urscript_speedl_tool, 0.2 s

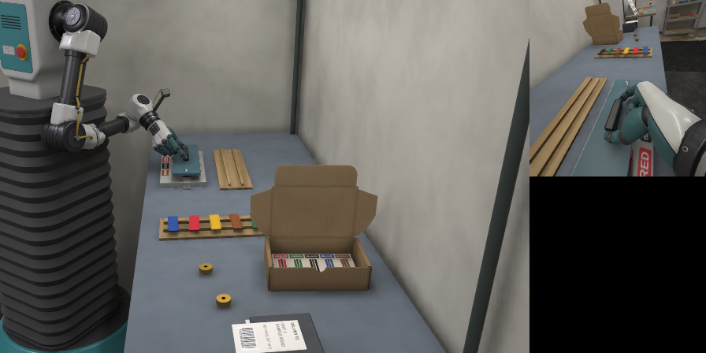R -244 590 1668, 71 70 7, 12 -2 -99, 44, tips 14 6 124, 15 85 125, 7 45 63, -10 43 56, -22 42 51. Base. Camera 652, 1 37 93, 100 -3 0

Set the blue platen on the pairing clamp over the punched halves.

speedl(in_tool([-0.020, 0.000, 0.019, 0.00, 0.00, 0.00]), a=5)
rq_move(179)
set_thumb([0.000, 0.000, 0.000])
set_index([0.000, 0.000, 0.000])
set_middle([0.000, 0.000, 0.000])
set_ring([0.000, 0.000, 0.000])
set_little([0.000, 0.000, 0.000])
set_base([0.000, 0.000, 0.00])
